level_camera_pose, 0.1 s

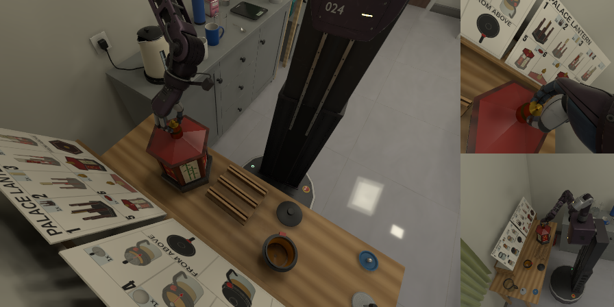R -155 474 397, 3 100 2, -75 3 -66, 20, tips 11 22 104, 21 55 105, 6 55 105, -9 36 47, -18 35 43. Base. Camera 732, 1 84 54, 100 -1 0
R461618349503600502425503434020t500500500i500500500m500500500r500500500l500500500 B500500500

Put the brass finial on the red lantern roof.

R462619349504600500404504472006t502522492i498488496m499489496
